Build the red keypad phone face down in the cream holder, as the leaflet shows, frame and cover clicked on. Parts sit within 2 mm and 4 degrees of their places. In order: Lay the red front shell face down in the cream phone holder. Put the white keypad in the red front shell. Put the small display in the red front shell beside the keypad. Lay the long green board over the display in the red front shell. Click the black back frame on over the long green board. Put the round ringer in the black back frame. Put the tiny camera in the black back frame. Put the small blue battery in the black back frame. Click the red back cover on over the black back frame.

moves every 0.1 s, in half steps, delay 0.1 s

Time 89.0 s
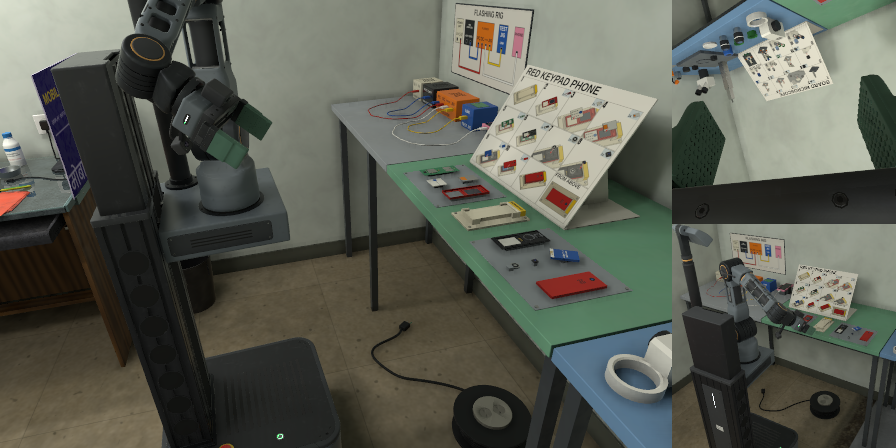C529 R462555419578561488522491597094e427497504

hold
B500500497
B500500489
B500500477
B500500465
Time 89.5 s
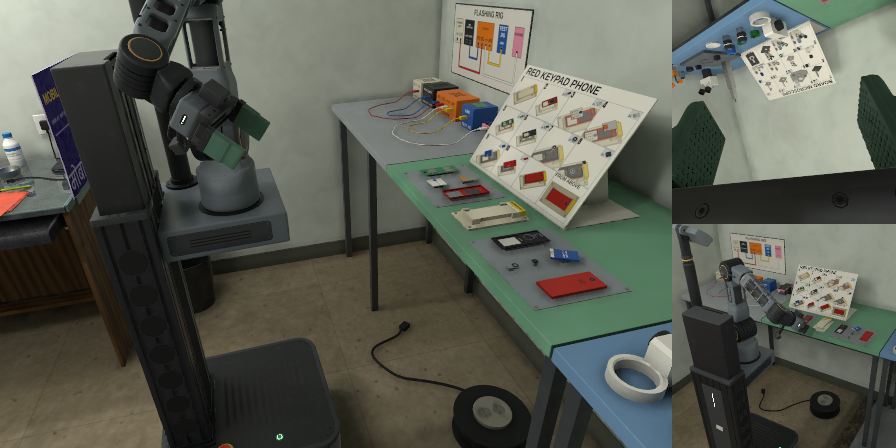C529 R460555417578561485526491596094e427497504

B500500455
R499500498 B500500446
B500500439
B500500433
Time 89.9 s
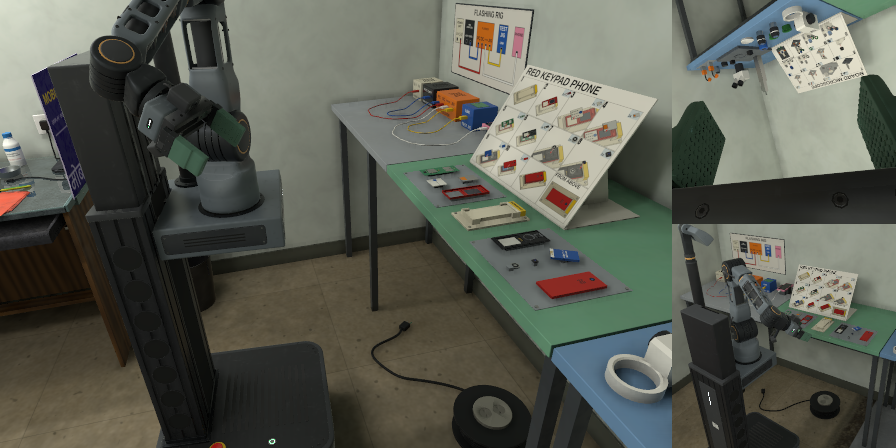C529 R447555410575561473541491591094e428497501

B500500428
B500500425
B500500423
B500500424
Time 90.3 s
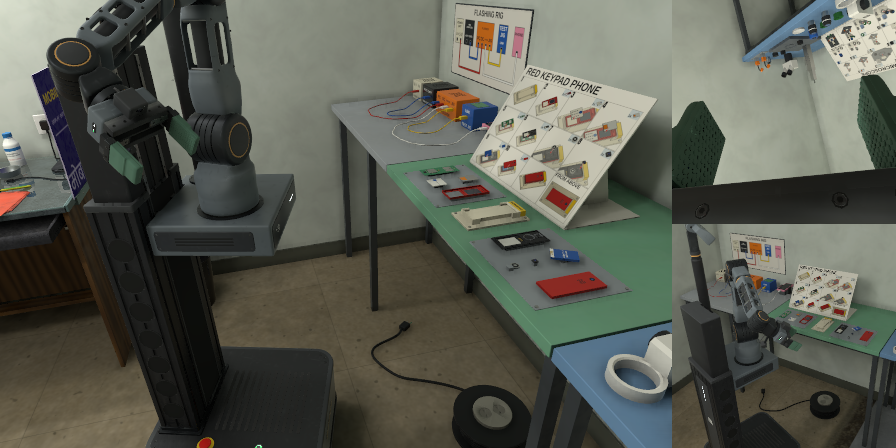C529 R427555404567561457560491579094e430497497

B500500425
B500500429
B500500434
B500500442
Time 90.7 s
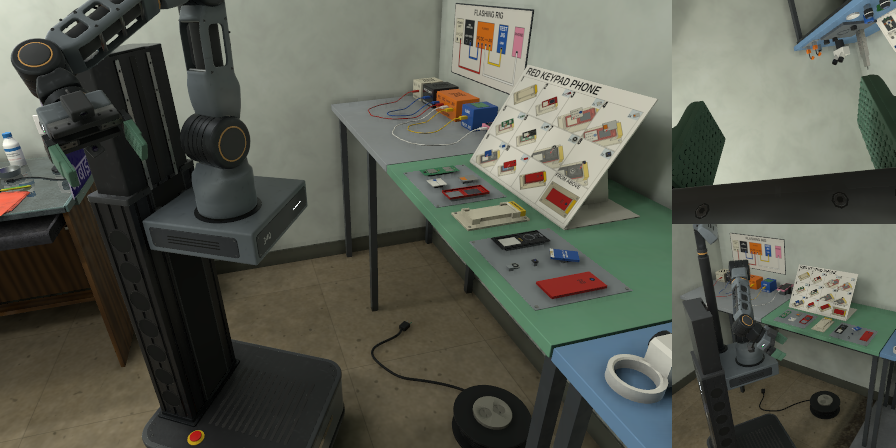C529 R407555403555561443576491564094e430497493

B500500450
B500500459
B500500469
B500500480
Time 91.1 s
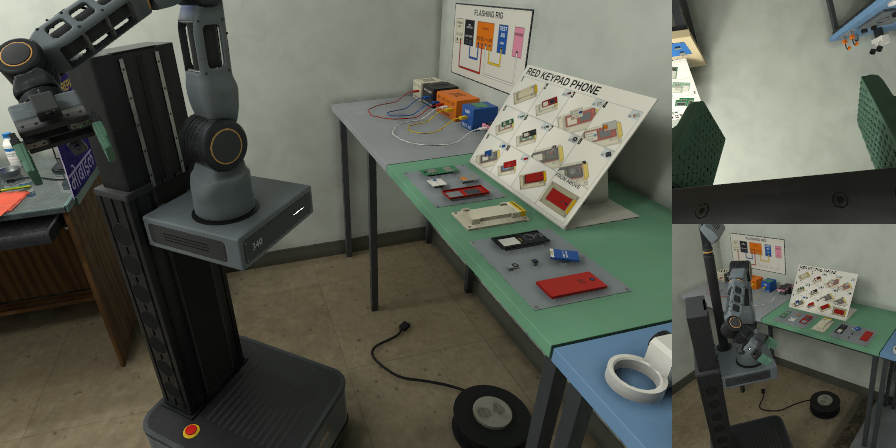C529 R395555405547561436584491554094e430497491

B500500491
R503500500 B506500498
B519500501
B534500501
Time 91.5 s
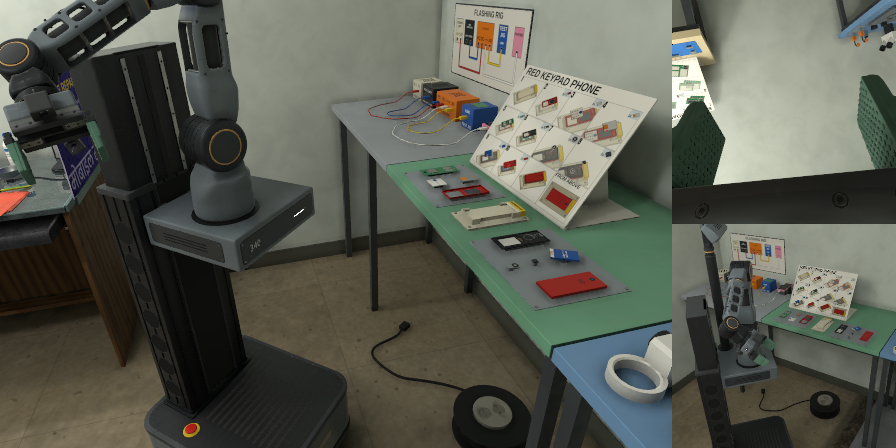C529 R396555404546561435585491552094e433497489

B545500501
B552500501
B556500501
B555500501
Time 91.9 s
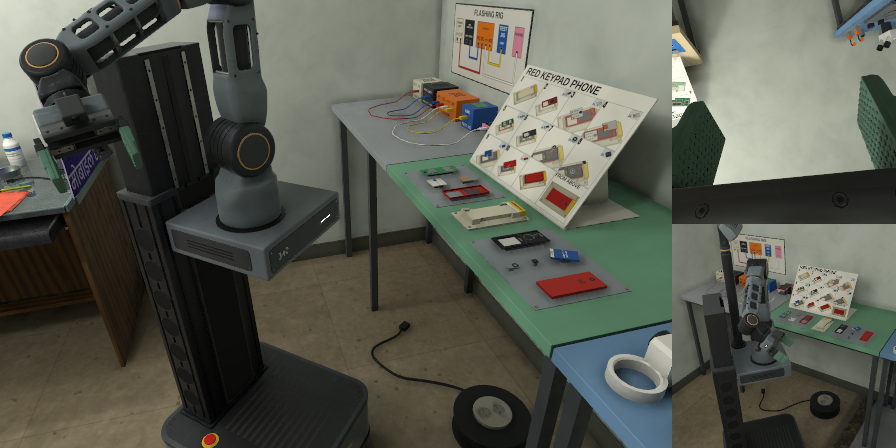C529 R416555392546561436585491552094e452497478

B548500501
B537500501
B524500500
hold
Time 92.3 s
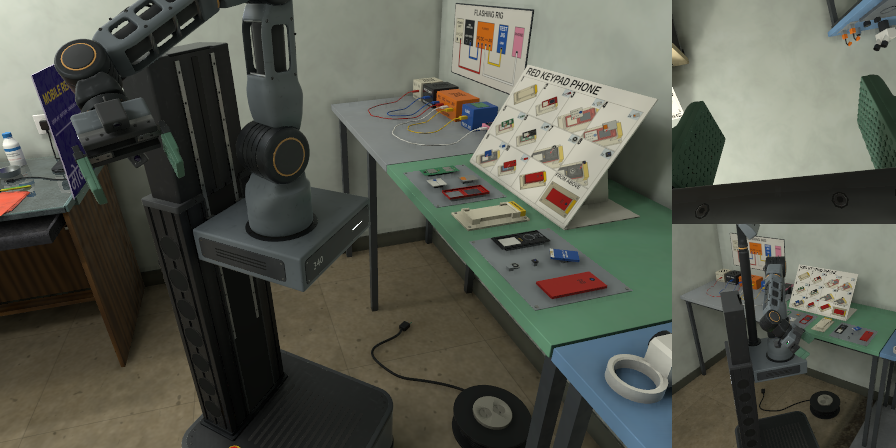C529 R431555384546561436585491552094e467497469

hold
hold
hold
hold
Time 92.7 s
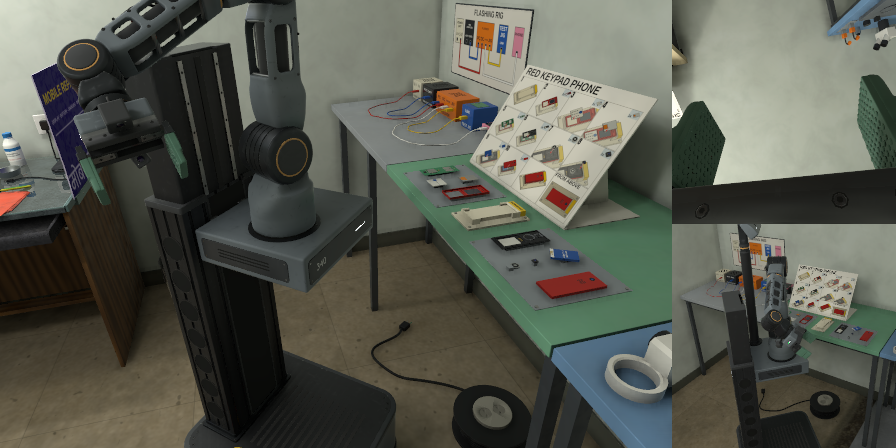C529 R431555384547561436585491552094e467497469

hold
R502502499500498500474
R509504495501496502500
R524510489502488506500
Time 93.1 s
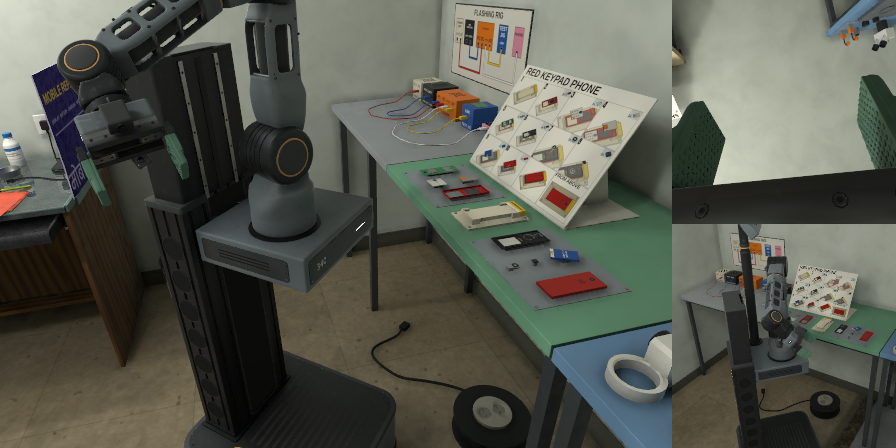C529 R432555383547561437584491554094e467497469

R542518482503478510500
R561528474505466516500
R579534471503456520500
R591538473502450522500
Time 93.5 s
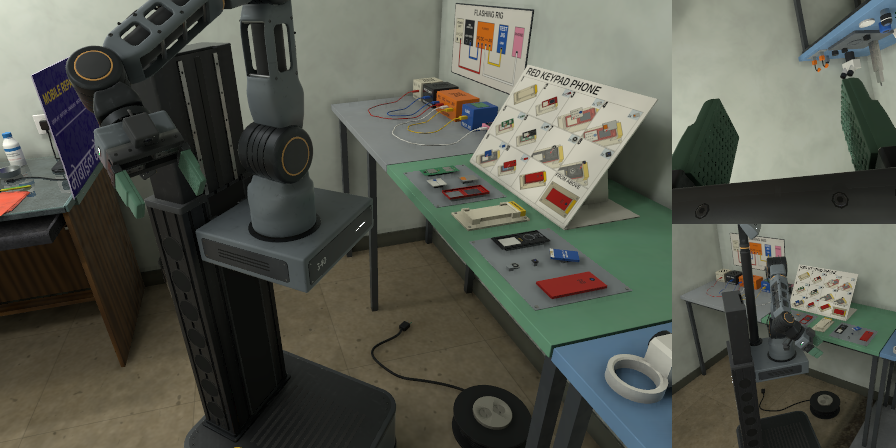C529 R445561378553569451569498573068e464496467

R598538478502448524500
R600538484499448524500
R601538489497446522500
R602536496496444524500
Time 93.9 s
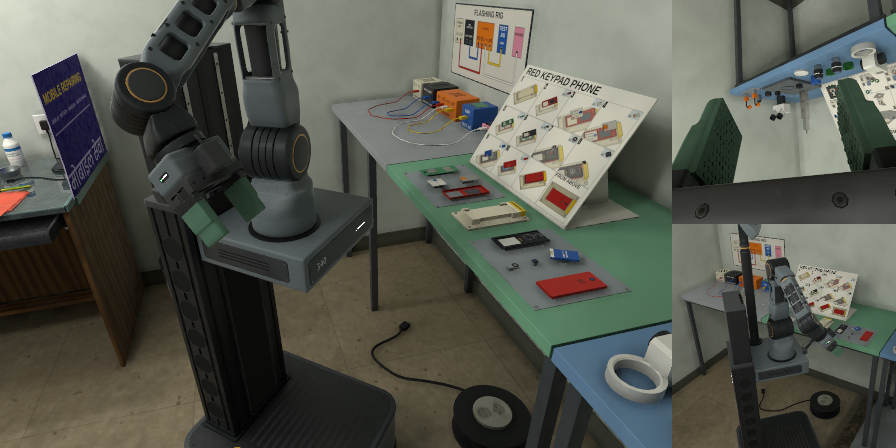C529 R467570374555579473534508594068e461496462

R602536500495444522500
R605534506491444520500
R605534513491444520500
R604532522489442519500
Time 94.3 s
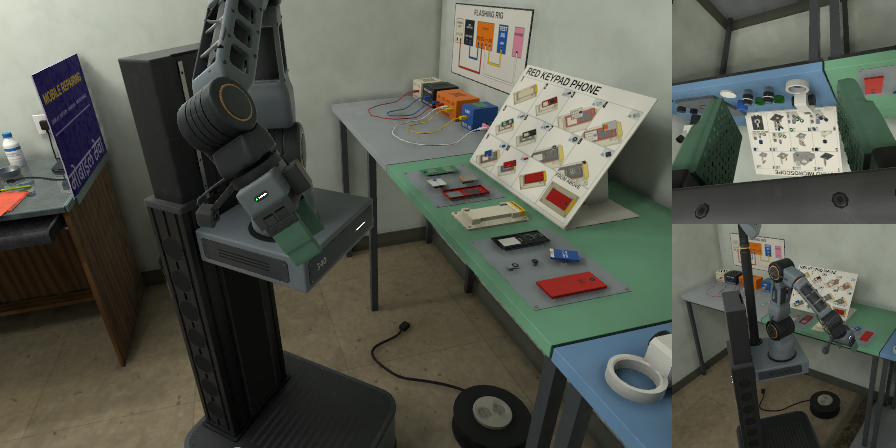C529 R491578375548587491489516598068e463497455

R605532526488440517500
R606532533485440517500
R605530539484440515500
R604528547484440512500
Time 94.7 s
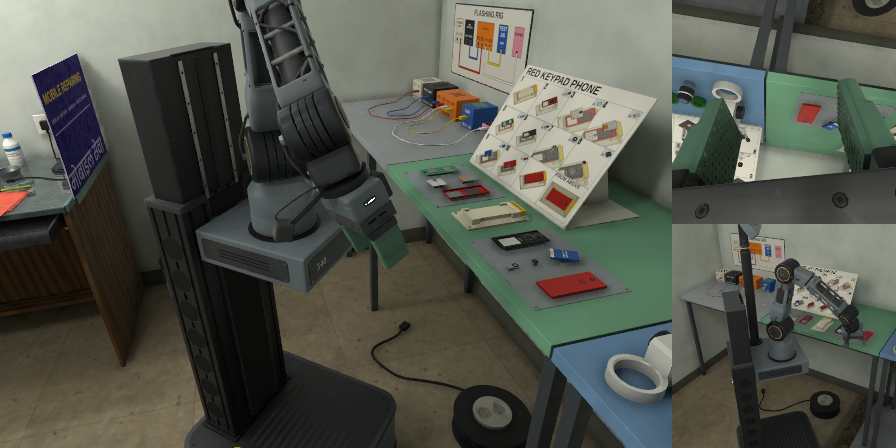C529 R514585383537593501445521581068e468498451

R604528553484440512500
R603528561483438511500
R600528571482436509500
R595526578482436507500
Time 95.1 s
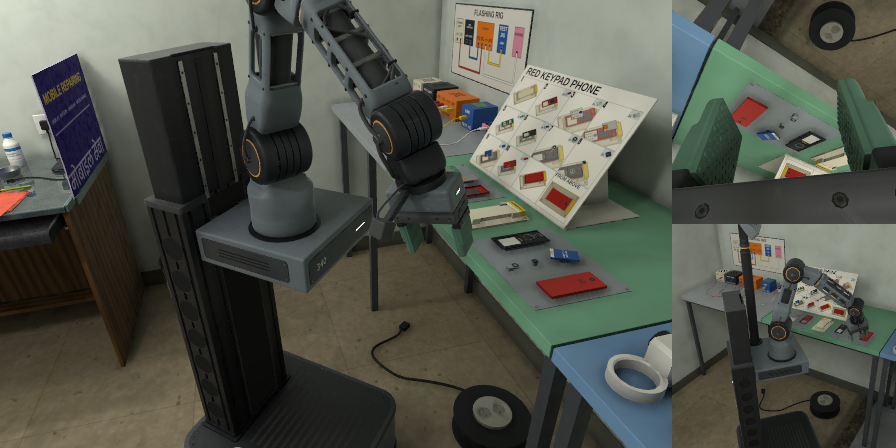C529 R537591396526596504412522543068e476499449

R593526585481436505500
R589526593482436504500
R587524602482436504500
R580524610483436501500
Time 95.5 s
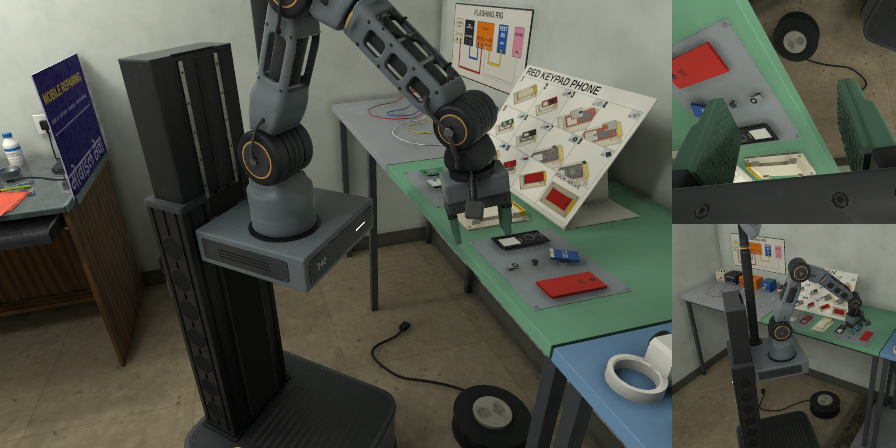C529 R557597417521598501402521493068e486501451

R573524618482434499500
R566522624483432498500
R559524632483432498500
R548524641483434495500
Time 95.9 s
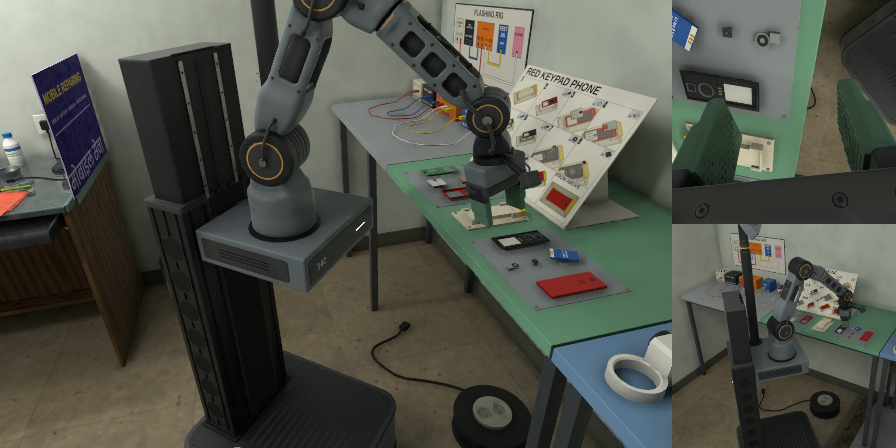C529 R572602444521598498419516443068e495504458

R539522648485432494500
R528522654485432494500
R518522657487432493500
R504522663488430492500
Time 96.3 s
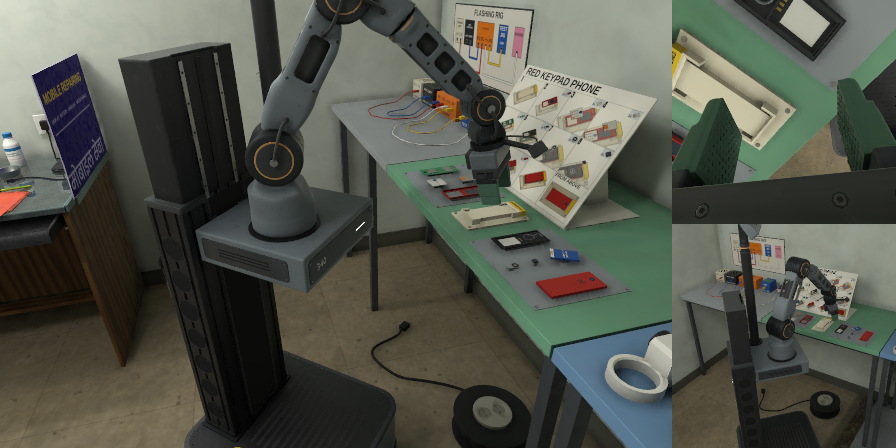C529 R578607478527596498459509409068e500506470

R491522663488430492500
R481524653488436492500
R474526638491442492500
R475530604495458494500
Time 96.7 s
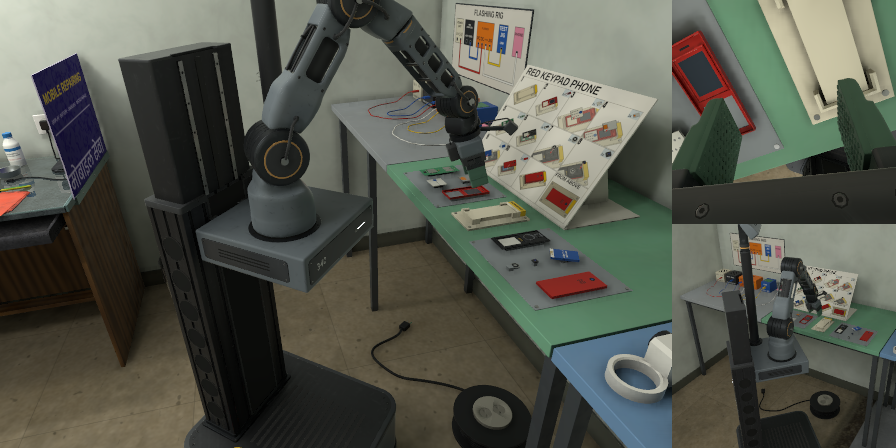C529 R575613512532595503507501400068e502509483

R480536565499472496500
R489536532500486497500
R496530511500496500500
R498522501
